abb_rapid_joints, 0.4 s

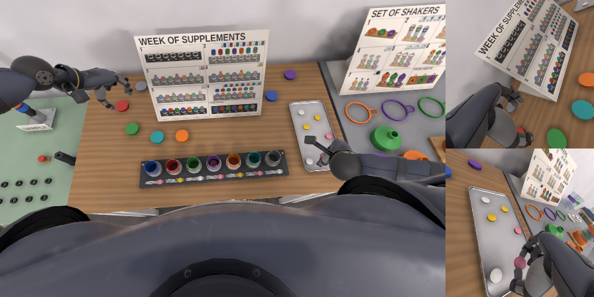R joints -10 77 -49 132 -1 -78 122, 282 -383 44, 0 0 -100, 68 -73 0, 10, tips 17 29 106, 18 64 108, 6 44 67, -10 41 60, -21 40 54. L joints 64 70 -83 102 84 -38 -10, 520 300 153, 0 0 -100, -77 64 0, 58, tips 15 -10 124, 24 -83 126, 6 -83 125, -10 -40 66, -21 -39 60. Torso joints 809. Base. Head -6 69. Camera 106 -6 674, 36 -4 -93, -10 -100 0
T_ROB_R: MoveAbsJ [-10.5,77.4,-48.8,132.1,-1.3,-78.1,122.2], vmax, fine, tool0;
T_ROB_R: g_MoveTo 10.3;
T_ROB_R: Set_thumb [17.1,28.7,106.0];
T_ROB_R: Set_index [17.9,64.3,107.9];
T_ROB_R: Set_middle [6.4,43.6,66.9];
T_ROB_R: Set_ring [-9.5,41.2,59.6];
T_ROB_R: Set_little [-20.7,39.8,54.0];
T_ROB_L: MoveAbsJ [64.2,69.7,-83.4,102.1,83.9,-38.1,-10.3], vmax, fine, tool0;
T_ROB_L: g_MoveTo 58.0;
T_ROB_L: Set_thumb [14.8,-10.1,124.5];
T_ROB_L: Set_index [23.8,-83.3,125.6];
T_ROB_L: Set_middle [6.1,-83.0,125.4];
T_ROB_L: Set_ring [-10.2,-40.2,65.9];
T_ROB_L: Set_little [-21.5,-39.5,59.7];
Set_torso [809.1];
Set_base [0.0,0.0,0.0];
Set_head [-5.6,68.8];

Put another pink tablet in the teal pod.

T_ROB_R: MoveAbsJ [-2.8,63.0,-54.1,139.7,-6.6,-92.3,106.4], vmax, fine, tool0;
T_ROB_R: g_MoveTo 7.0;
T_ROB_R: Set_thumb [17.1,29.2,105.1];
T_ROB_R: Set_index [18.6,60.3,106.6];
T_ROB_R: Set_middle [6.3,44.0,66.3];
T_ROB_R: Set_ring [-9.6,41.5,58.7];
T_ROB_R: Set_little [-20.7,40.7,53.2];
T_ROB_L: MoveAbsJ [64.1,69.7,-83.4,102.0,84.0,-38.0,-10.4], vmax, fine, tool0;
T_ROB_L: Set_thumb [15.0,-9.7,124.4];
T_ROB_L: Set_index [23.8,-83.5,125.6];
T_ROB_L: Set_middle [6.0,-83.2,125.4];
T_ROB_L: Set_ring [-10.3,-40.1,65.8];
T_ROB_L: Set_little [-20.9,-39.5,59.0];
Set_head [-5.6,68.7];
